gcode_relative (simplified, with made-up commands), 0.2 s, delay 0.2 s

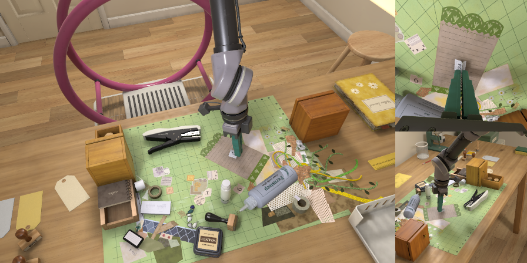R 161 -816 779, 10 -9 -99, 65 76 0, 2. Camera -55 -1266 1453, 14 63 -76, 96 -27 -4

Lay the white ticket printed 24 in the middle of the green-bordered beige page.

G91 G1 X-0.3 Y-0.1 Z-7.0 A0.0 B0.0 C0.0 S2.8
